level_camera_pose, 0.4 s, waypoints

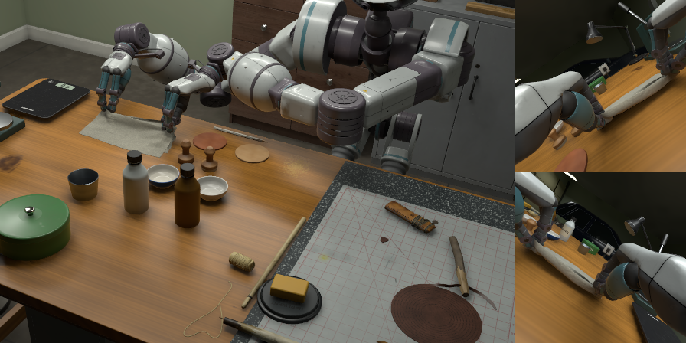R -365 879 1676, -13 84 -52, -20 -54 -82, 0, tips 20 54 153, 31 63 155, 5 64 155. L -190 881 1587, -30 85 -44, 48 53 70, 0, tips 17 -47 154, 25 -65 155, 6 -65 155. Camera 1840, 3 54 84, 100 -6 0
R409720669487584448480446418000t500500500i500500500m500500500 L452720647470585456548553570000t500500500i500500500m500500500

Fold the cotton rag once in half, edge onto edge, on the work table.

R409707669493595471477470407000t504523490i498485494m502492496 L454708649483595476554530579000t507472489i503520492m501509496
